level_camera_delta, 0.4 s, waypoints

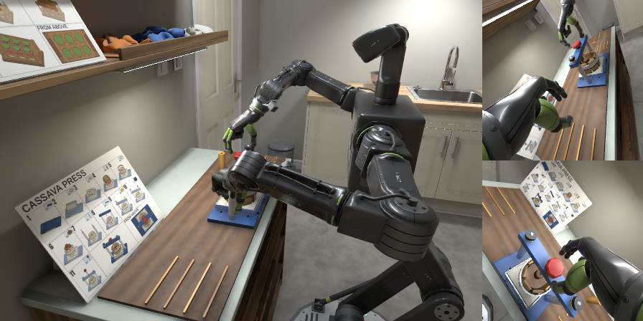R 3 452 1126, 0 100 -1, -99 0 -17, 60, tips 15 9 124, 24 84 125, 6 84 126, -10 41 65, -21 39 59. L -19 461 775, -9 97 24, 33 26 -91, 41, tips 15 -19 124, 24 -74 126, 6 -75 126, -10 -40 66, -22 -39 60. Base. Camera 699, 0 40 91, 100 0 0

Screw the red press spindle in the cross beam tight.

R534463563497487507501t500500500i501500500m500500500r500500501l500500500 L501500501500501500499t500500500i500501500m500500500l500501499 B500500500
